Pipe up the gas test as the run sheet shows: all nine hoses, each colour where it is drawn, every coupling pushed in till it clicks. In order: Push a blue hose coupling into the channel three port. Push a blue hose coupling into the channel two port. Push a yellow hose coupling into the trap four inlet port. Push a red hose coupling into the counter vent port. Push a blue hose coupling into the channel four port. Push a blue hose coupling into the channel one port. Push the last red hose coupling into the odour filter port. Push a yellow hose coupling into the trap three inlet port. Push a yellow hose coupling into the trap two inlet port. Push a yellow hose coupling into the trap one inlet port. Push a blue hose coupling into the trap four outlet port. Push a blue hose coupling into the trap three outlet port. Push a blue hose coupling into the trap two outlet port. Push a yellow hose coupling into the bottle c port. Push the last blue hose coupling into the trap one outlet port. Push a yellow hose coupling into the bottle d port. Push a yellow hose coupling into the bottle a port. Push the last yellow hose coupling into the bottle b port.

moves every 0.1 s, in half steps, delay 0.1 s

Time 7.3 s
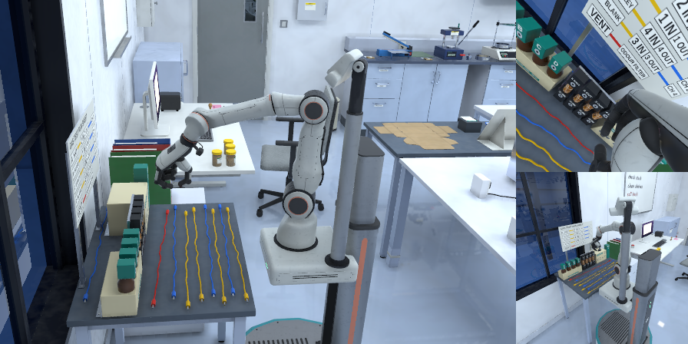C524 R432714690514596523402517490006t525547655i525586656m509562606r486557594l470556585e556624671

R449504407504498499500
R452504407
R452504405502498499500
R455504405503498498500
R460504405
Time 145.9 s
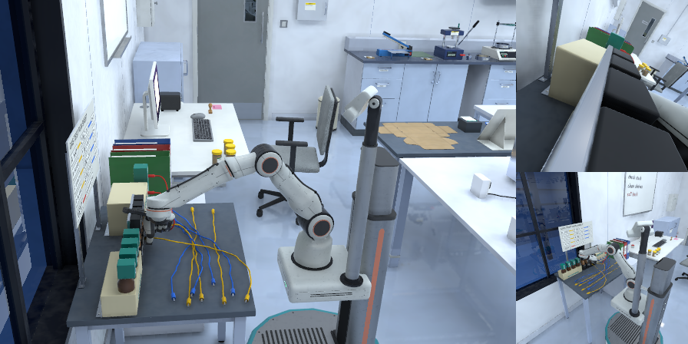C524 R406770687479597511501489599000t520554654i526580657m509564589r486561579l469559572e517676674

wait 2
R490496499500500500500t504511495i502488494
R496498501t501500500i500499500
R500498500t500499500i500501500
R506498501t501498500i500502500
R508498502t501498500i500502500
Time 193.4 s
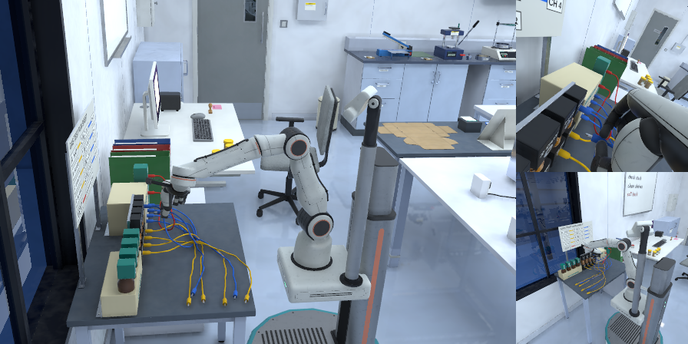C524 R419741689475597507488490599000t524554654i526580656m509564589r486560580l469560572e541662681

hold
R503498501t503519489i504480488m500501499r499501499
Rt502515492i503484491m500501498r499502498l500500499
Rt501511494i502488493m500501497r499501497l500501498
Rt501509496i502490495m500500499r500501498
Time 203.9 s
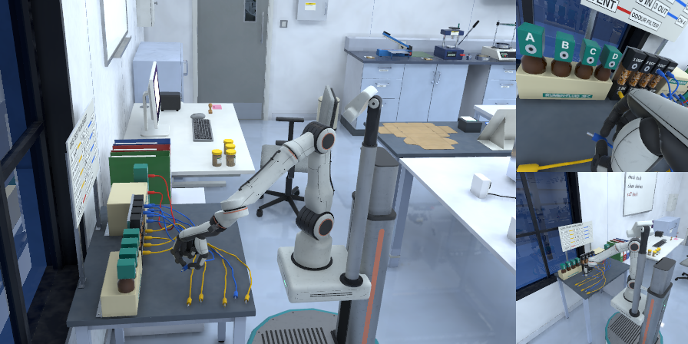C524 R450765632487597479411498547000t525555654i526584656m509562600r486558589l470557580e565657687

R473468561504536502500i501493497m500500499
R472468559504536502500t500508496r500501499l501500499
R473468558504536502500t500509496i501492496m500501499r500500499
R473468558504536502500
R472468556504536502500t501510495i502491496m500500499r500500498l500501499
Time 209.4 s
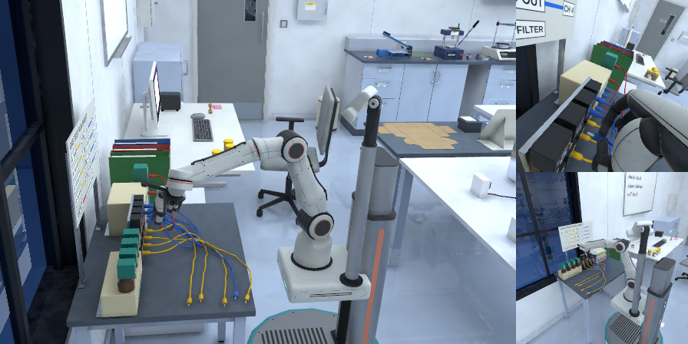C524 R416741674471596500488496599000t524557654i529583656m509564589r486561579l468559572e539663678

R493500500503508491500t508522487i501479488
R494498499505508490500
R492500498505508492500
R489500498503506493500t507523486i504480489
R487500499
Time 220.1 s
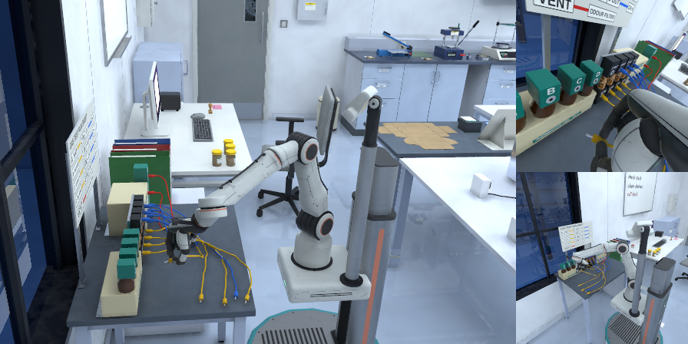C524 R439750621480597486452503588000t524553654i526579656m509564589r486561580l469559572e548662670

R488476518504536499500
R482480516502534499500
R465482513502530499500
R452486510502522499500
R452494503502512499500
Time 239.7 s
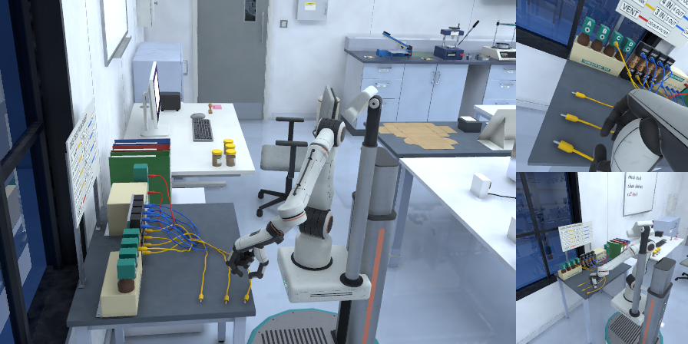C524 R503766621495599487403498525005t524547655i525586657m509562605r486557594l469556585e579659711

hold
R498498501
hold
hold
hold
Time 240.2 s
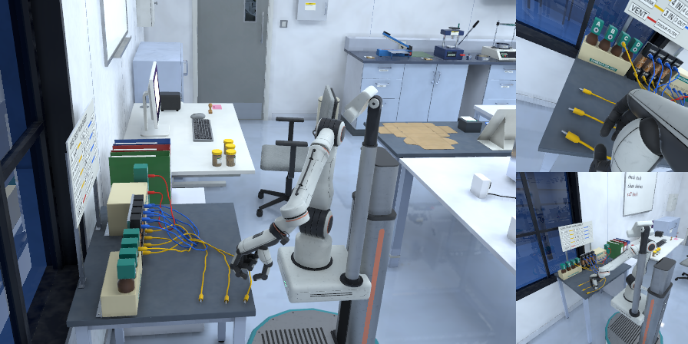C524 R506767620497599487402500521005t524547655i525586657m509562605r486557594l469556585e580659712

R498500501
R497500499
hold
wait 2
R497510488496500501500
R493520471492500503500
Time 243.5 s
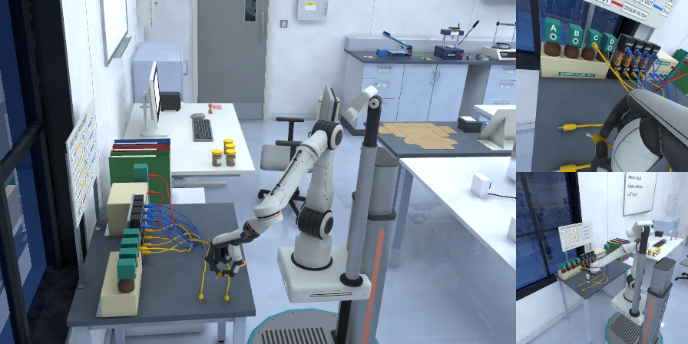C524 R478762621488597478417503556000t524553653i527580656m509563590r486559580l469559572e574657696

R429470534503536501500t503521489i501480488r500502500
R430470536502538499500
R432470535500538500500
R435472533501536502500
R436472530501536502500
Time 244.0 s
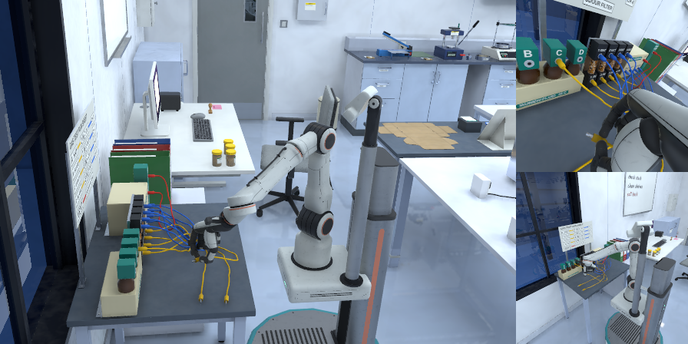C524 R460755630483597482441504581000t525554654i527580656m509564589r486561580l469559572e565657686

R436472530501536502500
R437472531500536500500
R437472531498534501500
R436472530498534501500
R435474528501534502500
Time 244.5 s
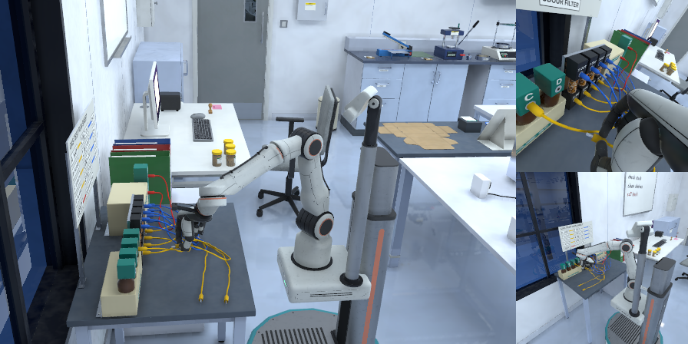C524 R442747639479597488471506596000t525554654i527580656m509564589r486561580l469559572e553659677

R432482520501526502500
R433488510500516500500
R443492504500508500500
R458496498
R480498499
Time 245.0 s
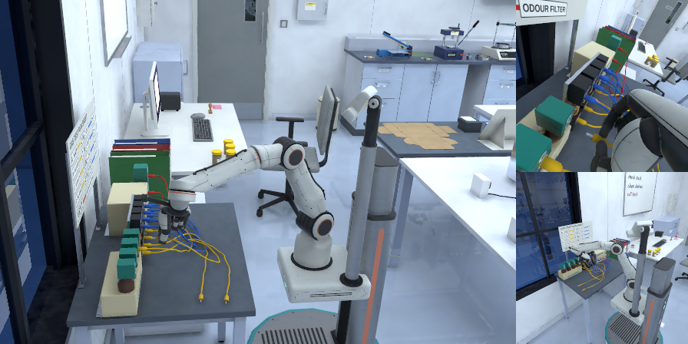C524 R425743642478597492489505599000t525554654i527580656m509564589r486561580l469559572e536666669

hold
Rt504519490i503482489
R502498503499500503500t503515493i501485492m500501498r499501498l500501499
Rt503510495i502490495m500501497
Rt502508496i501492496m500501499
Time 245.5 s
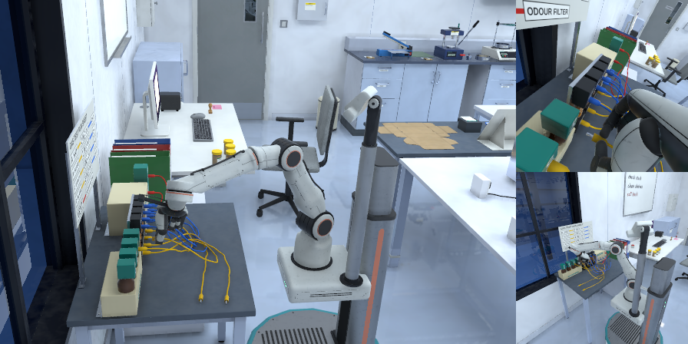C524 R423744642477597492489505599000t525553654i526580656m509565588r485562579l469560571e534667668

Rm500500501
Rr500500501l501499501
R504496502
hold
hold
hold
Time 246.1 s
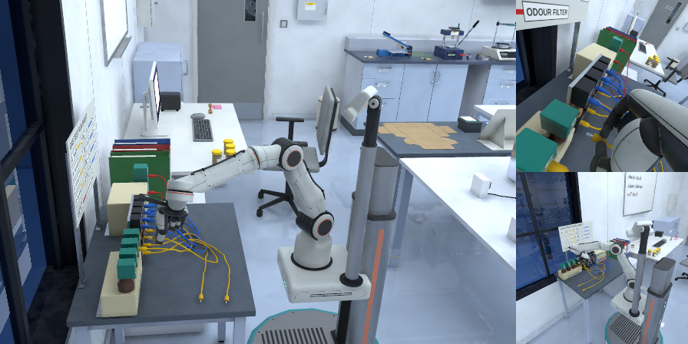C524 R423743642476597492488505599000t525553654i526580656m509565588r485561579l469560572e535667668

R490498499498498497500
R476498496495496496500
R472498497495498496500
R477498498496498498500t502511494i502490494m500499501
R483496499t502513493i502487493
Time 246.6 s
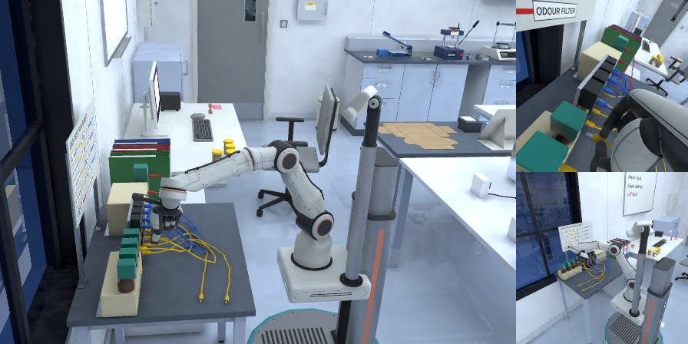C524 R418743641480597489487508599000t525553654i526580656m509565588r485561579l469560572e531669667

R487496502t503516492i503485492
R486496500t502512494i502489494m500501499r500500499
R487500499t502509496i502492496
R493498500
Rt502511495i502489495m500499501
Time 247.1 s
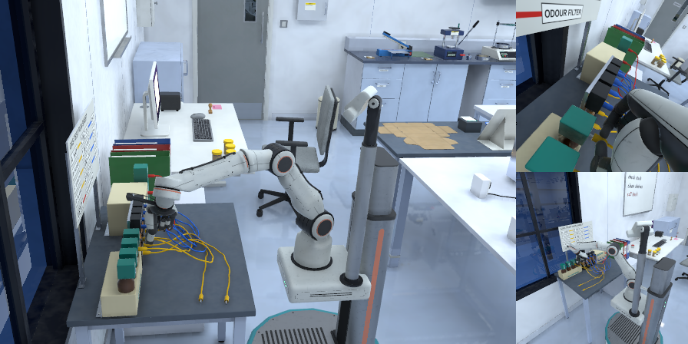C524 R415743640480597489487509599000t525553654i526580656m509565588r486561579l469560572e527671666

Rt502513494i502487493
Rt503515492i503485491
R498498501500502500500t504519490i504482489
R493498500500508500500t504521489i504480488
R489498498500514500500
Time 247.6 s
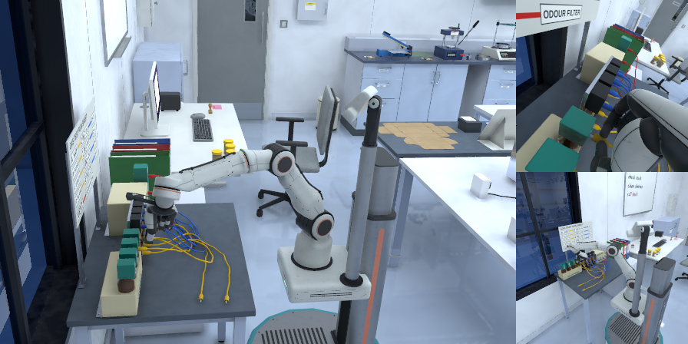C524 R414743641479597489488509599000t525554654i526580656m509564589r486561579l469560572e527672666

R484498498500516500500t504522488i504479488
R483498499500514500500
R481498500500510500500
R478500500t505521489
R478500500500502500500
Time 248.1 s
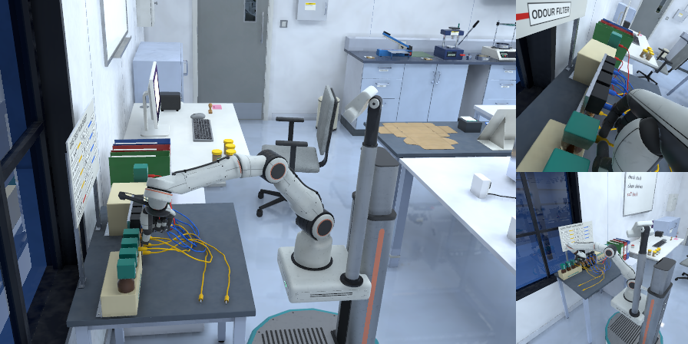C524 R412743640478597491501509600000t522554653i527580657m509564589r486561579l469560572e521677663

R481498500
hold
R484498501
hold
Rt509520489i503478486
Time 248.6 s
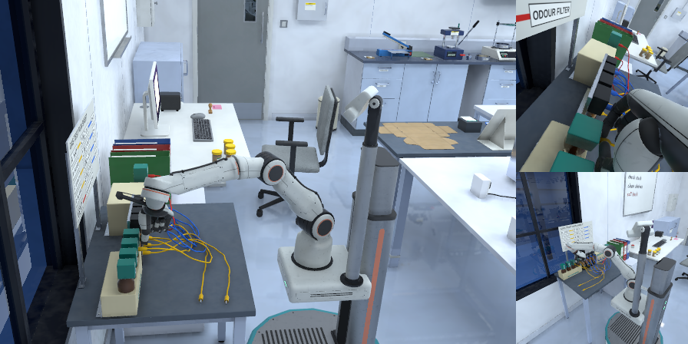C524 R410743640478597491502509600000t518555653i527581657m509564589r486561579l469560572e519678662

R488500500t507515492i502483490
R494498502t503505498i501494497
R499498503t501500500i501500500
R504498502t500499500i500501500
R506498501t500498500i500502500
R507496503t500497500i500502500
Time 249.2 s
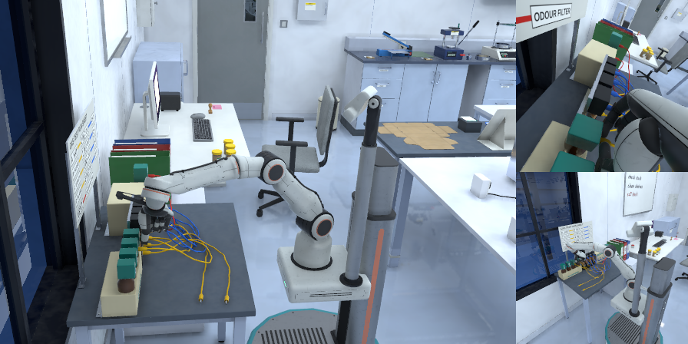C524 R410743640478597491501509600000t518554653i527582657m509564589r486561579l469560572e520678662

R509490503t500495500i500504500
R518472505500498500500
R525456505500494500500t503497501i499502500m500499506r500498505l501498505
R535456499501484502500t504499501m500499508
R541464493503472501500t505499501i499500500m500500508r500497509l501497508
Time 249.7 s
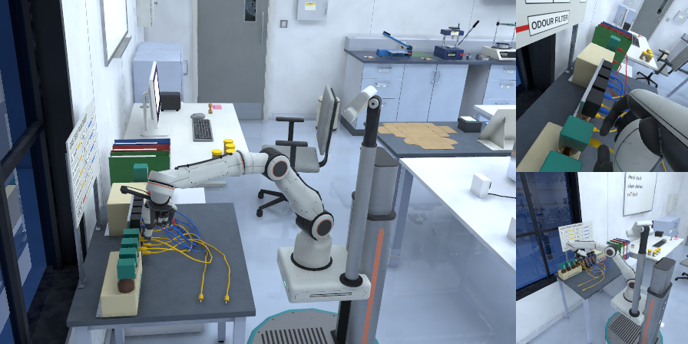C524 R413738640478597491499509600005t519549653i527586657m509563591r486560580l469559573e523675664

R545468488503466501500m499500508r500499506l500499505
R542472487503464501500m499499507r500500505l500500504
R542476487501464502500t501500500i499499499m500499505r500500503l501500502
R542476487500466500500r500500503l501500502
R542478487500466500500m500500502r500500503l501500502
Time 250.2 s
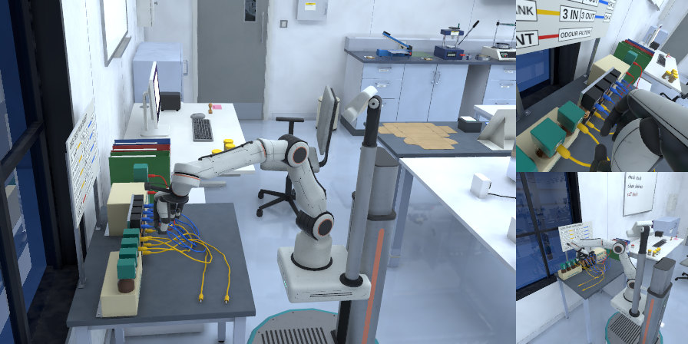C524 R425730636481597486465507594005t524548654i525586657m509562604r486558591l469556582e540664671

R542484487501464502500r500499502l500500502
R540494488501464502500l501499501
R542502487501464502500r500499501l501499501
R542510487501464502500
R542518487499464503500
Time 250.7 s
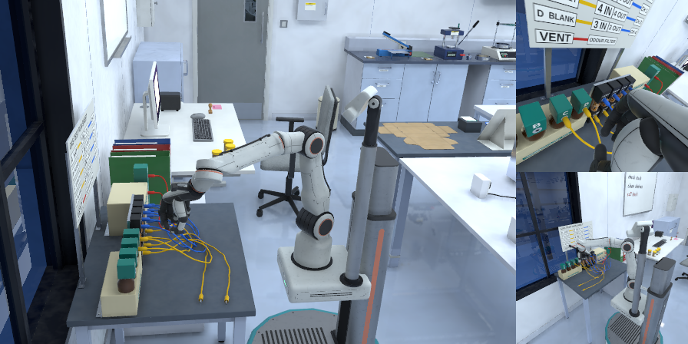C524 R437728631486597482435504576005t524548654i525586656m509561605r486557594l470555585e554659679

R539526487498466501500
R541534485498464501500
R541544485499464503500
R542554487499464503500
R539562487498464501500
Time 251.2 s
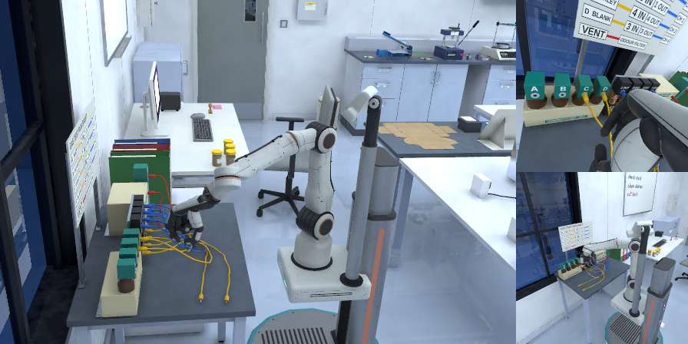C524 R448738626491597479413502550005t524548654i525586656m509561605r486557594l470555585e566657688

R539566487498464501500
R539570487499464503500
R539572487499466503500
R539568487498466501500
R536564489497468502500
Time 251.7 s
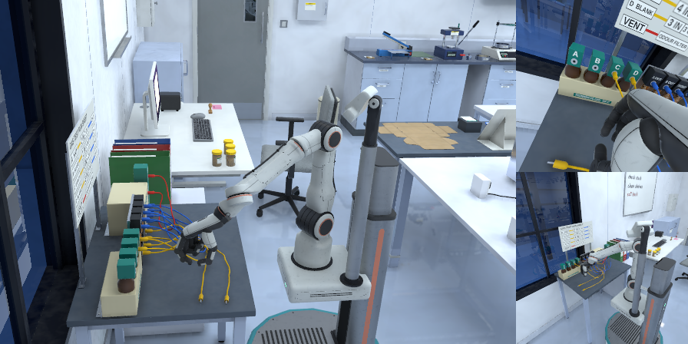C524 R459757622497597477402501518005t524548654i525586656m509561605r486557594l470555585e572656692

R526550493497476502500
R518536495497484499500
R511518498499492498500
hold
hold
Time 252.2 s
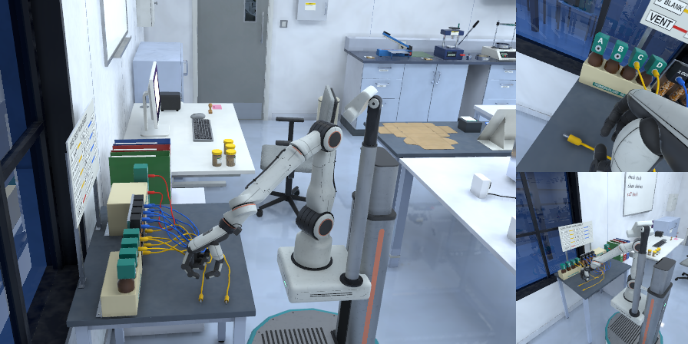C524 R464767619500597476400500501005t524548654i525586656m509561605r486557594l470555585e572656692

hold
hold
hold
R498500501
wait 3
R500508486498498501500
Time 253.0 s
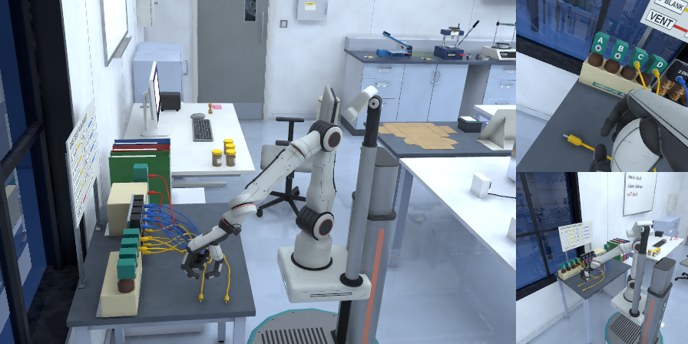C524 R464767619500597476400501501005t524548654i525586656m509561605r486557594l470555585e572656692

R501520468
R501528457501498502500
R499532455501496502500
R500532467
R501532483
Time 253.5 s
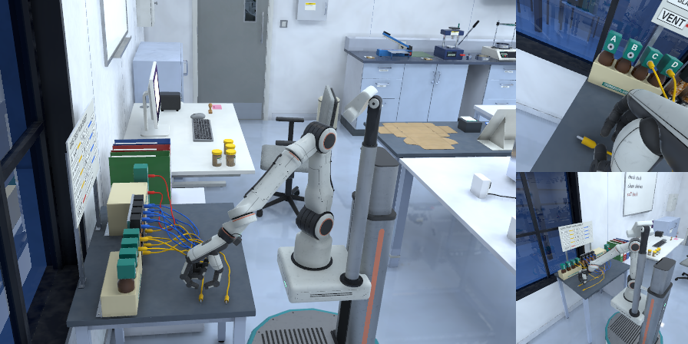C524 R464773611500597476400500499005t524548654i525586656m509561605r486557594l470555585e565657687

R501526494
R502520499
R501510502
hold
hold
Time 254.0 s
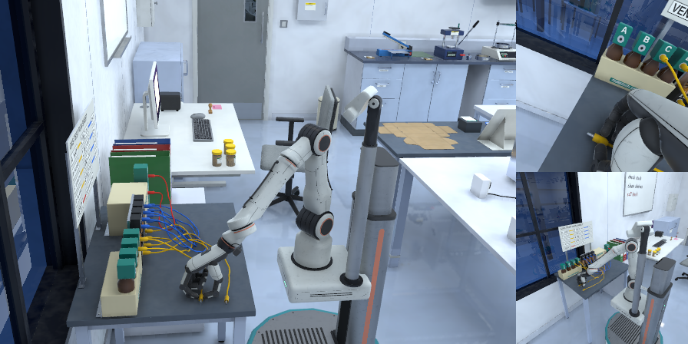C524 R464780608500597476400500498004t524548654i525586656m509561605r486557594l470555585e561657683

Rt500502501i500498501
Rt500504501i500496501
Ri501495500
Rt500503500i501495500
Rt500502498i500496498m500501500r500500499
Rt501511494i502489493m500500496r500501496l500501497
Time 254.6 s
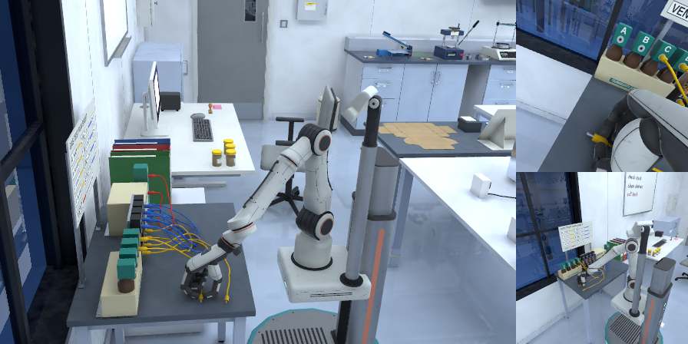C524 R464779608500597476400499498000t525551655i526582657m509561605r486557594l470555585e561657683

Rt503519490i504482489m500499495r500500496l501500496
Rt503521489i504480488m500500495r500500496l501501496
R499494503t502517492i500484492m500500495r500500496l501501496
R499478503t502514494i497489495m500500496r500500496
R496460501499504498500t503509497i500492497m500500496r500501496l500501497
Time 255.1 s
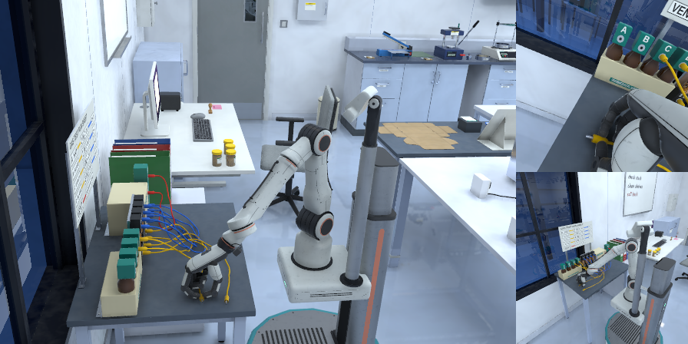C524 R464780608500597476400500498000t524553653i529579655m509561599r486557589l470556580e561657683

R491454497499516496500t503510496i502491496m500500496r500501496l500501497
R485458491500528493500i502491495m500500496r500501496l500501497
R481464489499532491500t502512494i502488494m500500496r499501496l500501497
R478468488499534491500t502514493i502486492m500501497l500501497
R478470488499536491500t503516491i503484491m500502498r499502498l500501498
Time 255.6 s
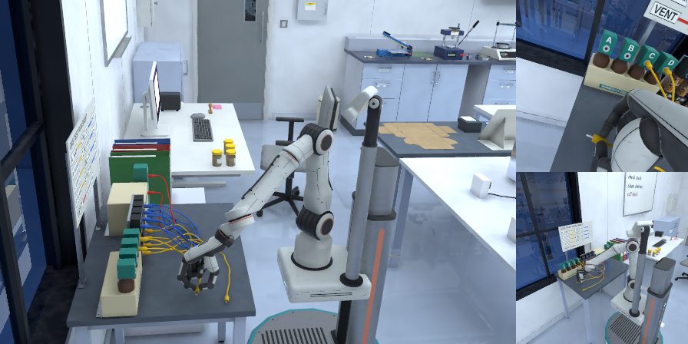C524 R461769606500597475401504516000t524553654i526580656m509561592r486558582l470558574e562657683

R478472488499536491500t504519490i504482489m500502498
R476472489496536491500t504521489i504480488r500502499
R479472490496536491500
R479472490497536492500t504522488i504479487
R479472490496536493500
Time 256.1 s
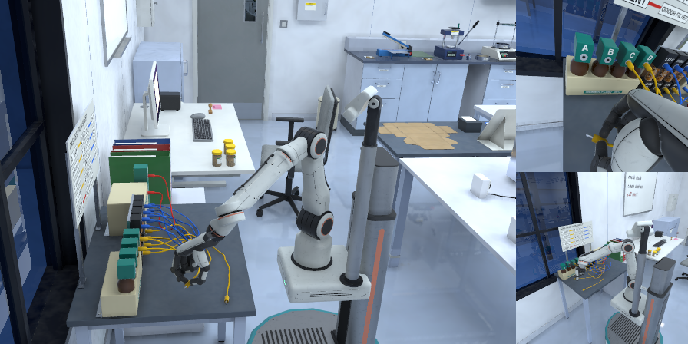C524 R455762603499596472412513545000t525554654i527580656m509564589r486560580l469559572e556659677

R479474490496534493500
R481472489496534493500
R482474490494536494500
R480474491493536493500
R480474491491536494500
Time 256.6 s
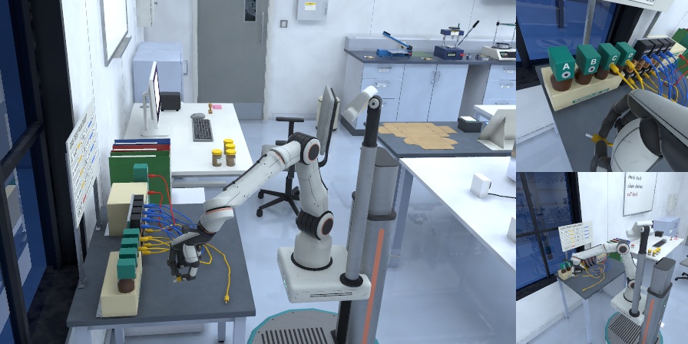C524 R449754600495595468436521574000t525554654i528580656m509564589r486561580l469559572e549662669

R482476490492536495500
R483476492492534495500
R482476490492534495500
R482476490491534497500
R479476490492534498500
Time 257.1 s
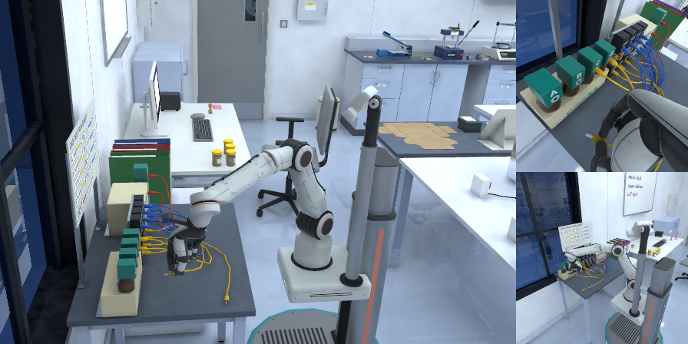C524 R443748597488593464465530589000t525554654i528580656m509564589r486561580l469559572e542666663

R466478491493530497500
R450484489493522497500
R447492492496512501500
R457496497498504501500
R477496498
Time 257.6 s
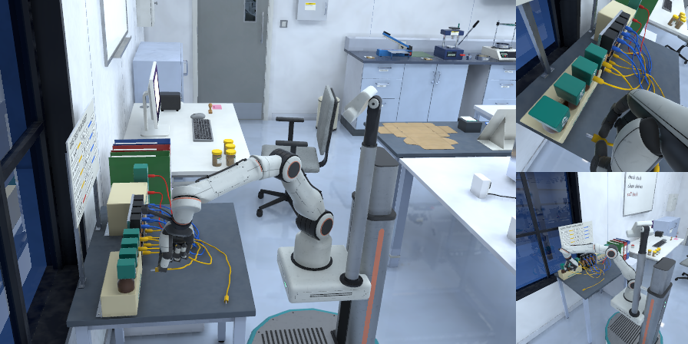C524 R433743594481591463488535593000t525554654i528580656m509564589r486561580l469559572e531673656

R491496501498500501500
R501498502t504519490i502482490r499501499
R502498503t503514493i501486493m500501498r499502498l500501498
Rt503510495i501490495
Rm500500499l500500499
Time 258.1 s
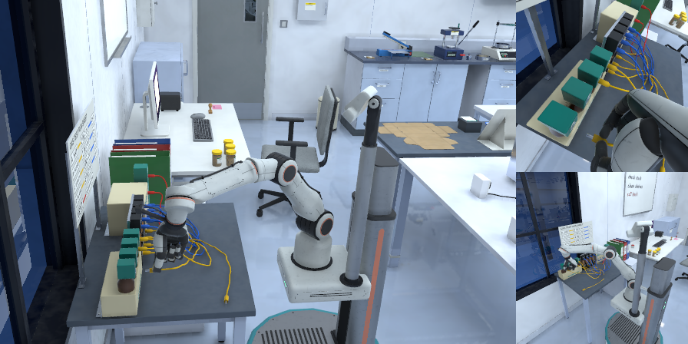C524 R429743593480591463488536593000t525554654i526580657m509564589r485561579l469559572e529675654

R498498501m500500501l501500501
R488498500502502503500r500499501
R477498498503504505500
R475496497503504505500
R478498500502504503500
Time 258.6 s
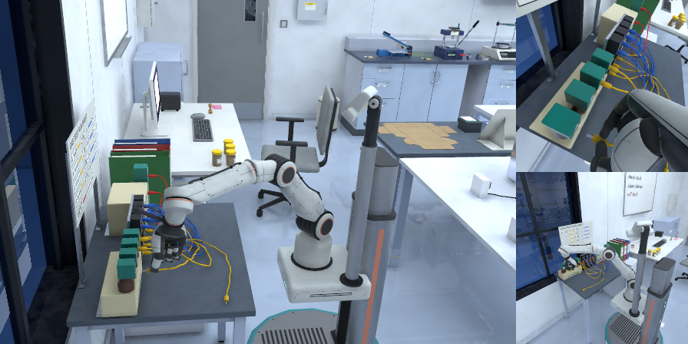C524 R426743593478591464489534593000t525553654i526580657m509565588r485561579l468560571e527677653

R481498500
R486498500
R486496500
R487496499
R491498501
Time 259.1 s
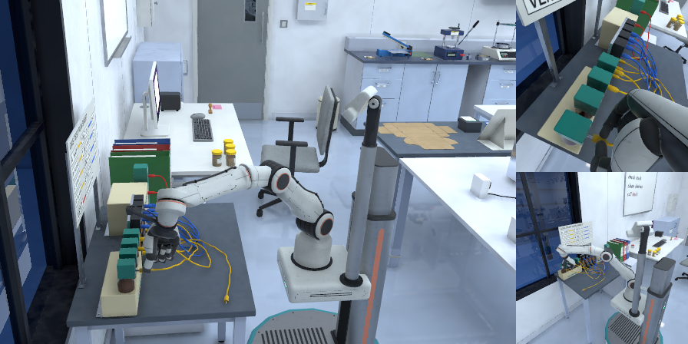C524 R420743592476591465490533594000t525553654i526580657m509565588r485561579l469560572e523682650

R497498502501500502500t503513494i502488494m500499501l501499501
Rt504515492i503486492
Rt504517491i503484491
Rt504520490i504482490
R499498503t505523487i505479487
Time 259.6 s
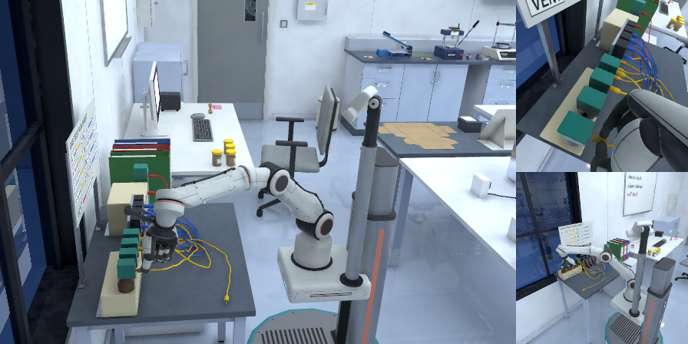C524 R419743592476591466490533594000t525554654i526580657m509564589r485561579l469559572e522682650

R496498501500506500500
R490498499500510500500
R486498500500512500500
R481498500500512500500
R478500500500510500500
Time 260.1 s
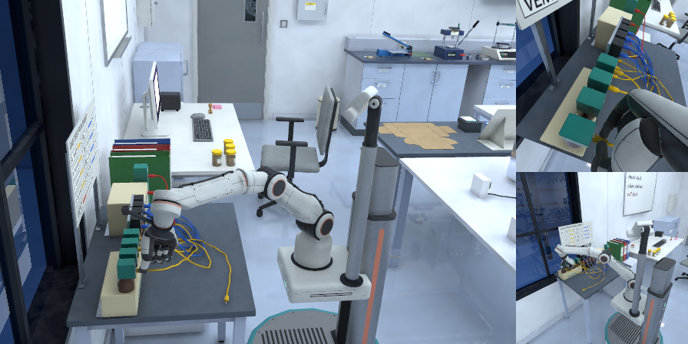C524 R418743592474591467496533594000t524554654i526580657m509564589r485561579l469559572e520686647

R477500501500506500500t504521488i505478486
R479500501
R478500503
R481500503
hold
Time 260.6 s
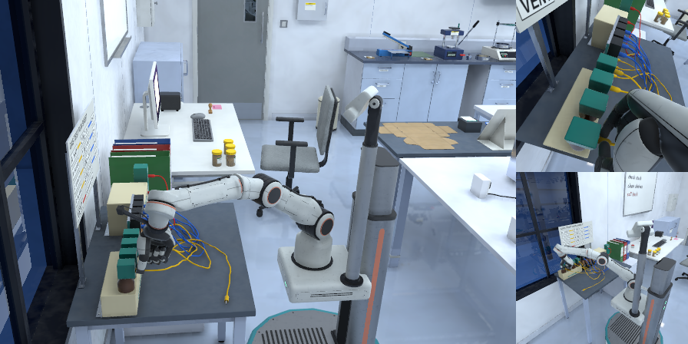C524 R416743591473591469502533594000t519555653i526581657m509564589r485561579l469559572e516692645

hold
hold
R492500503t505510495i503487494
R497498502t501500500i500499500l500500501
R499498503t500499500i500501500l500500501
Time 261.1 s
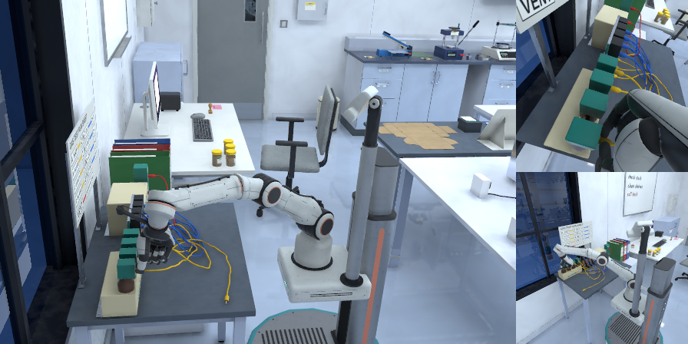C524 R415743591472591469501533594000t518555653i526581657m509564589r485561579l469559572e516692645

R504498502t500498500i499502500l501500500
R507496503t500498500i500502500l501500500
R510492505t500497500i500502500
R519478511t500496500i500503499
R528466518501496502500t502497500m500499505r500498503l501498503
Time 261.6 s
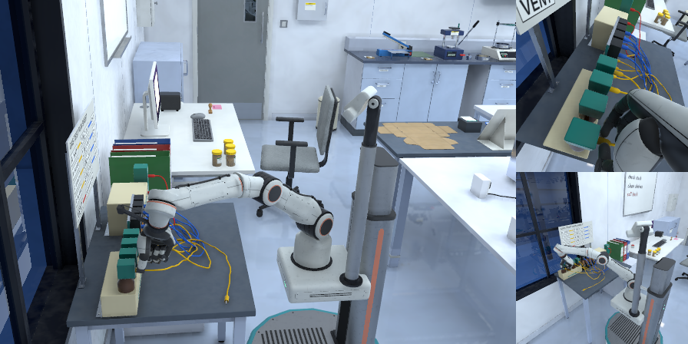C524 R416742592473591469501533595001t518552653i525585657m509564589r485561579l469559572e517690645

R539476523503486501500t504497501i500501500m500499508r501496505l501497504
R550498525506474498500t505498501m500499508r500497509l501498507
R556512523507468500500m500500509r500499506l501499505
R557518522508466502500t502499501m500499508r500500503
R556522523508466502500m500500503r500500503l501500502
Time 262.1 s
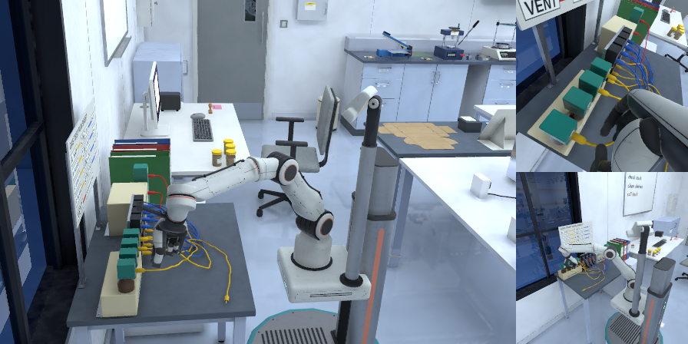C524 R427740596478592467484530594005t523548654i525586657m509562599r486557588l469556579e530675655

R554522524507464500500m500500503l500500502
R556522523508464502500r500500503l500500502
R555522522508466502500r500500503l500500503
R555522522508466502500
R553520523509466503500l501500502
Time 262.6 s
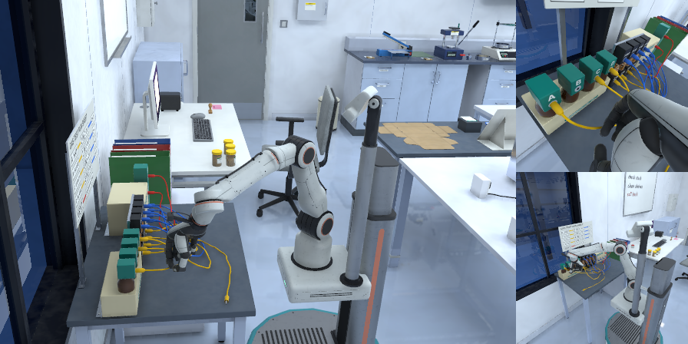C524 R442747602487594468453522585005t524547655i525586657m509562605r486557592l469556583e545663667

R555522522508466505500
R555522522507466503500
R553522523505464504500
R553522523506464506500
R555524522506466506500
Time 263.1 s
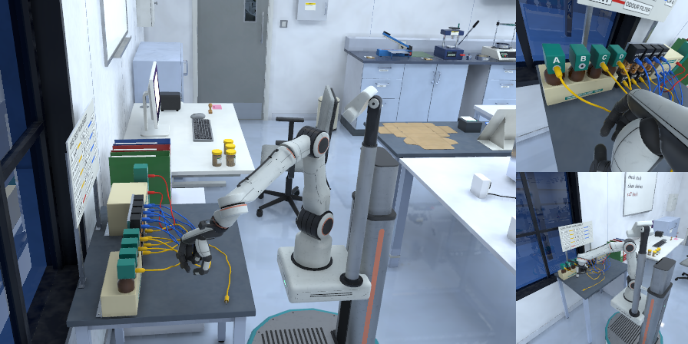C524 R458754608494596471424514563005t524547655i525586657m509562605r486557594l470556585e559658679

R552522521505466504500
R553522523503464505500
R553522523503466508500
R555524522503466508500
R552524521503466505500
